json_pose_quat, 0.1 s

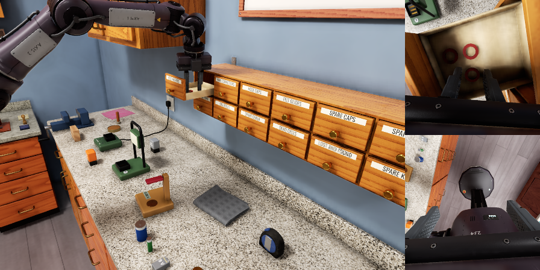R 307 34 632, 0 0 -100, 0 -100 0, 110. L 403 717 414, -11 12 -99, 73 68 0, 34. Camera 866 -73 650, -43 80 -41, 88 48 0
{"right": {"position": [0.307, 0.034, 0.632], "rotation": [0.001, 1.000, 0.000, -0.001], "gripper": 0.110}, "left": {"position": [0.403, 0.717, 0.414], "rotation": [0.074, -0.400, -0.913, -0.033], "gripper": 0.034}}

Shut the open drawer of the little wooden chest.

{"right": {"rotation": [0.000, 1.000, 0.000, -0.001]}, "left": {"position": [0.403, 0.717, 0.445], "rotation": [0.053, -0.386, -0.920, -0.039]}}
